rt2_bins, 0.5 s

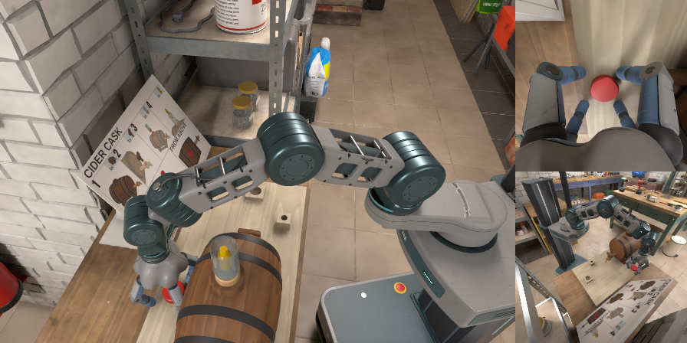R 727 -28 29, 0 0 -100, -40 92 0, 76, tips 0 -47 157, 47 0 157, 0 48 157, -47 0 157. Base. Camera 598 399 812, -13 -69 -71, -98 19 -1

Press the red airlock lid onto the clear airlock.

0 128 128 128 128 128 128 151 128 133 128 123 128 128 128 124 128 134 128 128 128 128 128
